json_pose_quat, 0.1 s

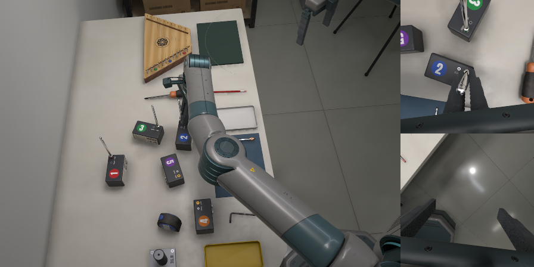R 720 -335 213, 0 0 -100, 0 -100 0, 128. L 814 190 72, 8 22 -97, 95 -32 1, 9. Camera 227 550 1126, 41 -30 -86, -64 -77 -4
{"right": {"position": [0.720, -0.335, 0.213], "rotation": [0.000, -1.000, 0.000, 0.001], "gripper": 0.128}, "left": {"position": [0.814, 0.190, 0.072], "rotation": [0.067, -0.807, -0.579, -0.100], "gripper": 0.009}}

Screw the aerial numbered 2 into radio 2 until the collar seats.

{"right": {"position": [0.721, -0.335, 0.212]}, "left": {"position": [0.809, 0.194, 0.067], "rotation": [0.038, -0.944, -0.309, -0.112], "gripper": 0.000}}
